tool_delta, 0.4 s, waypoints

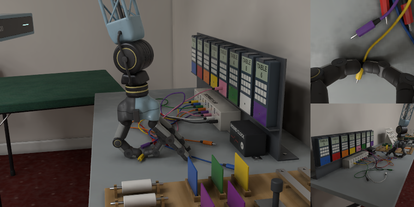R -44 409 927, 5 100 0, 100 -5 -6, 2, tips 0 -15 156, 30 120 161, 0 11 158, -30 119 162. Base. Camera 411, -1 27 96, 100 3 0

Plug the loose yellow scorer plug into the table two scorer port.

R501501479495500500498t500510496i500487508m500483491r500488509 B500500500
